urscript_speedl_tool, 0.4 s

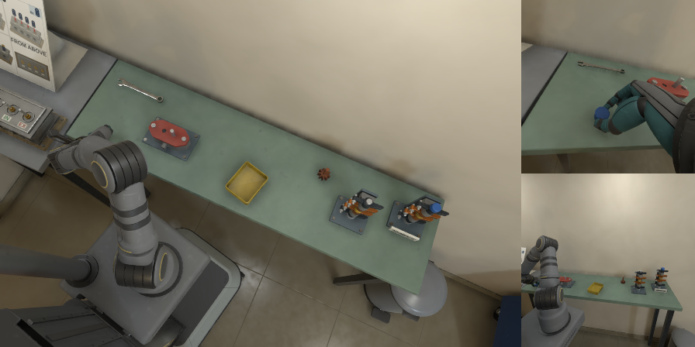R -430 1053 471, -30 88 36, 77 0 63, 11, tips 13 22 104, 13 54 105, 6 37 53. Base. Camera 1084, 6 95 32, 100 -6 0

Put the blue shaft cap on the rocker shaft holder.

speedl(in_tool([-0.024, 0.170, -0.147, 0.01, 0.00, -0.02]), a=5)
rq_move(255)
set_thumb([0.000, 0.000, 0.000])
set_index([0.000, 0.000, 0.000])
set_middle([0.000, 0.000, 0.000])
set_base([0.000, 0.000, 0.000])
